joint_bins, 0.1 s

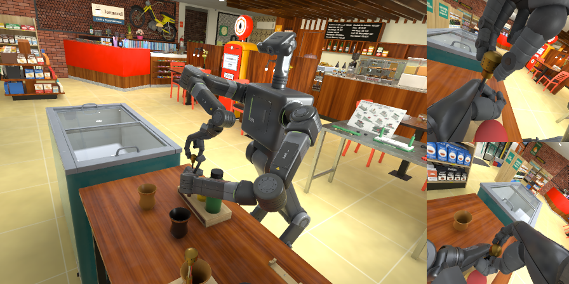R joints 105 -1 -107 106 83 -104 162, 369 10 234, 7 3 -100, 55 -84 2, 24, tips 13 25 125, 24 64 125, 7 65 126, -10 43 55, -22 42 51. L joints 52 31 -78 84 129 -60 -22, 314 -14 119, -79 -35 -51, -39 92 -3, 0, tips 35 -65 102, 21 -42 63, 5 -40 64, -10 -38 59, -23 -37 56. Torso joints 371. Base. Camera 705 893 703, -40 -83 -38, -91 39 10

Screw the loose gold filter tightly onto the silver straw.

131 133 126 140 115 137 108 72 129 127 127 128 128 128 128 130 128 128 128 128 128 128 128 128 128 128 128 128 128 128 0 128 128 128 128 128 128 128 128 128 128 128 128 127 127 128 128 128 128 128
